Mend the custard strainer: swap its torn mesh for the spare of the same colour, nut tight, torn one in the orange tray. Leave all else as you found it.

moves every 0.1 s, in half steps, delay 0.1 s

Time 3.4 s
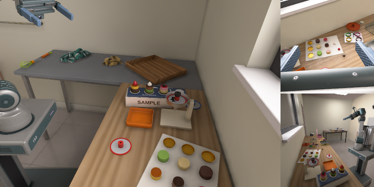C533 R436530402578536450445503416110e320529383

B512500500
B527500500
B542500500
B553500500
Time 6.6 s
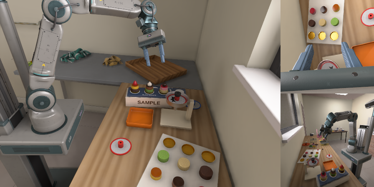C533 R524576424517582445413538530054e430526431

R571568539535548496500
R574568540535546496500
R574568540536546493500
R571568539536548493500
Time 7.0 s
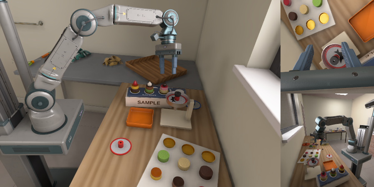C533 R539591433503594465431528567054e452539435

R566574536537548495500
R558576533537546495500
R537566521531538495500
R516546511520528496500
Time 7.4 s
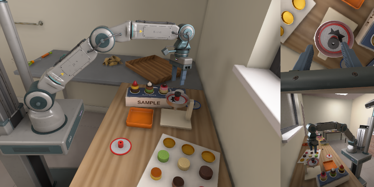C533 R553607440499600490460508591054e467554432

R502524505510514498500
R502506504504504498500
R500500500
hold
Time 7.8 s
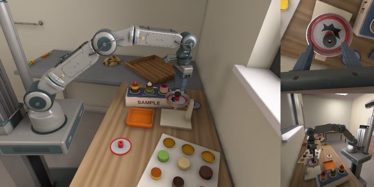C533 R556613442500600500473500596054e469555430

hold
R501510502500506500493
R500524504500514500500
R499540507500522500500
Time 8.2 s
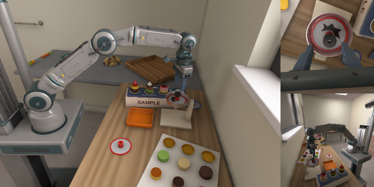C533 R556614442500600500474500597054e469555431

R499548507500524500500
R500546504500516500500
R501536502500508500500
R500520500
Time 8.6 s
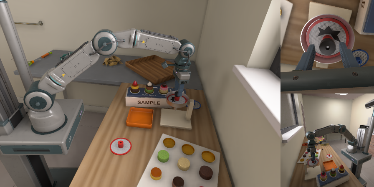C533 R556623443500600500488500599047e469556432

hold
hold
R498500501500500500460
R500500500500500500460
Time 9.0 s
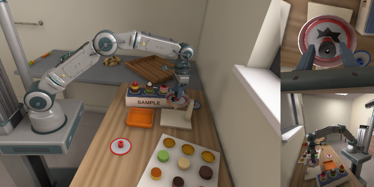C533 R556625444500600500490500599047e469556432

R500500500500500500468
hold
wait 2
R500504500500488500500
R500506500500470500500
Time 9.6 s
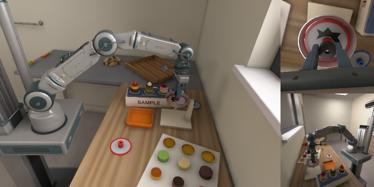C533 R556625444500600500490500599032e469556432

R500506500500438500500
R500506500500408500500
R500506500500392500500e501498487
R500506500500388500500
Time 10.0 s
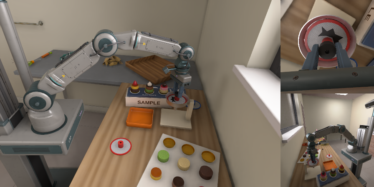C533 R556625443500600500451500587032e470556430

R498506501500388500500
R498504501500388500500
R498504501500388500500
R498502501500388500500
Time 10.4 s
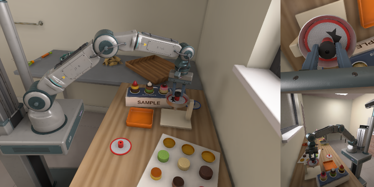C533 R556625443500600500403500525032e470556427

R496502502500388500500
R496500502500388500500
R496500502500388500500
R496500502500390500500
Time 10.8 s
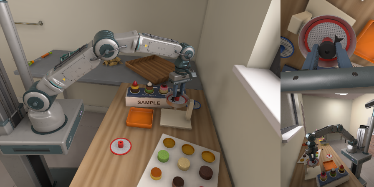C533 R556625443500600500415500447032e471556422

R496500502500390500500
R496500502500396500500
R496500502500432500500
R496500502500472500500
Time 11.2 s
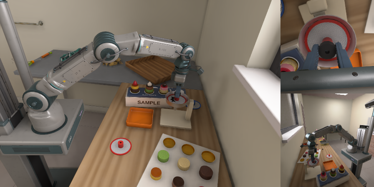C533 R556625443500600500477500403032e472557418

hold
hold
R496500502500500500511
hold
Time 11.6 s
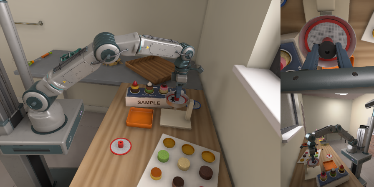C533 R556625443500600500489500401032e472557418

hold
hold
R501500497500508500500
R499500498500546500500
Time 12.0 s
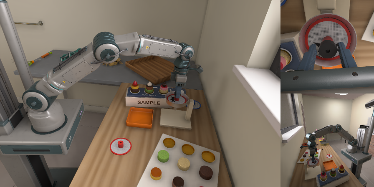C533 R556625444500600500489500401043e472557418

R500500500500586500500
R501500502500608500500
R500498500500612500500
R499498498500612500500
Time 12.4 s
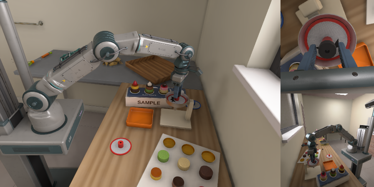C533 R556625444500600500441500419043e471557420

R499500498500612500500
R500502500500614500500
R500500500500614500500
R500498500500612500500
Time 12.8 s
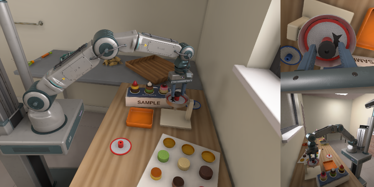C533 R556625443500600500401500489043e470556424

R500500500500612500500e497502528
R502500499500612500500
R500500500500612500500
R499500498500612500500
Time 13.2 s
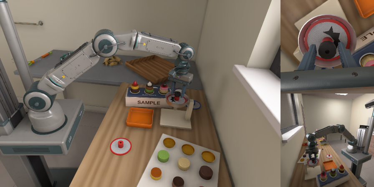C533 R556625444500600500424500565043e470556429

R500500500500612500500
R500500500500612500500
R500500500500612500500
R499500498500614500500
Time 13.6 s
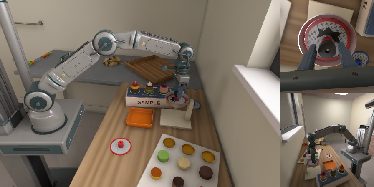C533 R556625444500600500486500599043e469556433

R500500500500612500500
R500500500500612500500
R500500500500612500500
R500500500500612500500
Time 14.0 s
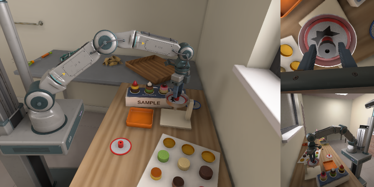C533 R556625444500600500571500571043e469557437

R499500498500612500500
R499500498499614498500
R500500500499614498500
R501498502502612499500
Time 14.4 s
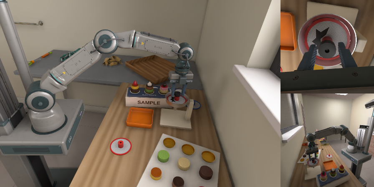C533 R556625443500600500600500496043e468559441

R502498499502612499500
R501500497500612500500e500512524
R500500500500604500500
R501500502500566500500
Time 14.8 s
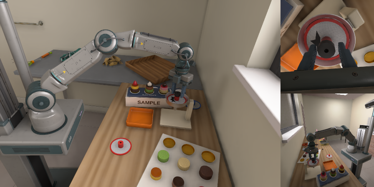C533 R556625443500600500565500424043e468560445

R499500498500526500500
hold
R500500500500500500460
R500500500500500500460
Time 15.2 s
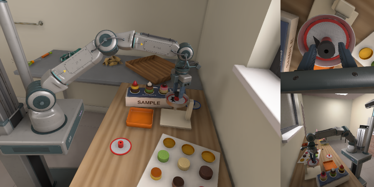C533 R556625443500600500540500408043e468561447

R499500498500500500468
hold
R499500498500492500500
R499500498500454500500
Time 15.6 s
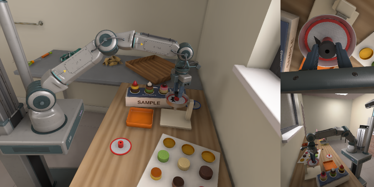C533 R556625444500600500540500408032e468561447

R499500498500412500500
R499500498500392500500
R499500498500388500500
R499500498500388500500
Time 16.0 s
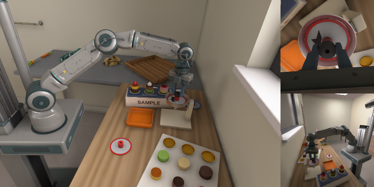C533 R556625444500600500580500441032e468560444

R499500498500388500500
R499500498500388500500
R499500498500386500500
R501500497500386500500
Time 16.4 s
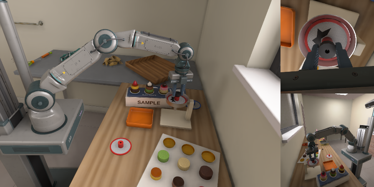C533 R556625444500600500596500528032e468558440

R502500499500388500500
R502500499500388500500
R502500499500388500500e501498487
R502500499500388500500
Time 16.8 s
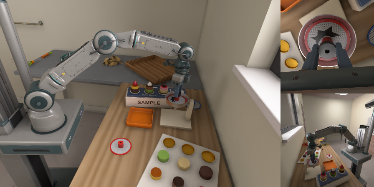C533 R556625444500600500544500590032e469557436

R502500499500388500500
R502500499500386500500
R502500499500386500500
R502500499500388500500
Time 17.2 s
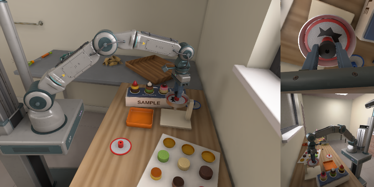C533 R556625443500600500464500593032e469556432

R500500500500388500500
R501500502500388500500
R501502502500388500500
R501502502500388500500
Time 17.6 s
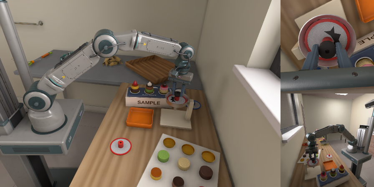C533 R556625443500600500407500538032e470556428

R501502502500386500500
R500502500500386500500
R500502500500388500500
R500502500500388500500
